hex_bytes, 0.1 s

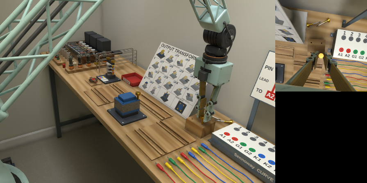R 304 532 871, 1 100 0, 56 0 -83, 23. Camera 639, 2 45 89, 100 -5 0

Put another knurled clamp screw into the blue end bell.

7F97FB735800800800E64
